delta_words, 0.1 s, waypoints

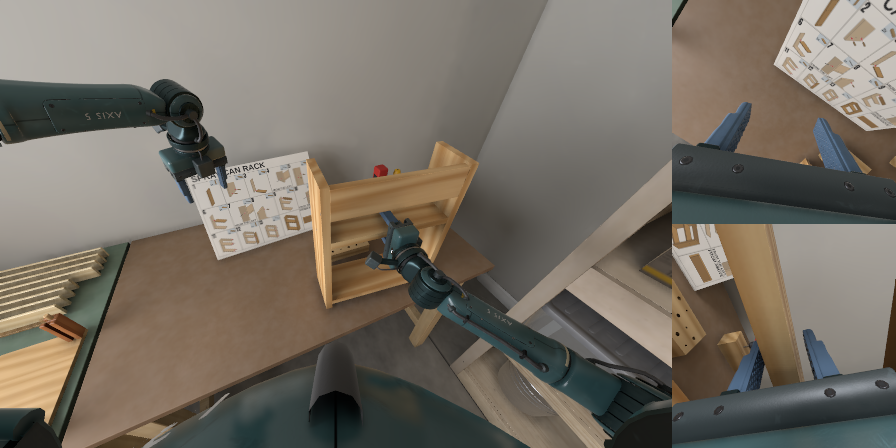R 114 369 430, -29 1 96, -1 -100 1, 45. L -318 307 465, -20 96 18, 67 0 74, 75. Base. Head 0 42. Camera 634, 0 67 74, 100 0 0

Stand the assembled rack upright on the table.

R right 3 near 7 tipaway 0 L right 0 tipaway 0 B500500500 E501500
